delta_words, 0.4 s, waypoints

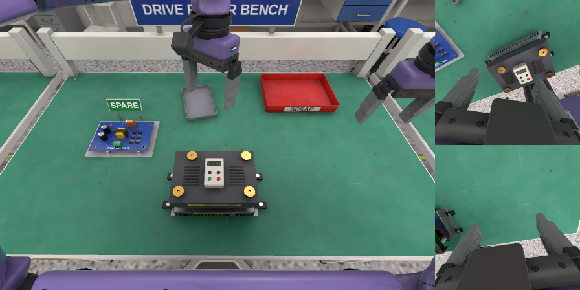R 379 330 307, 0 100 0, 100 0 0, 94. L -16 290 337, -4 99 -13, 80 -5 -60, 94. Base. Head 0 56. Camera 575, 0 82 57, 100 0 0

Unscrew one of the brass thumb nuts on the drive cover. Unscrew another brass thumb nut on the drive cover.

R left 1 L left 32 down 48 near 53 tipnear 7 cw 52 tipright 7 B500500501 E500500
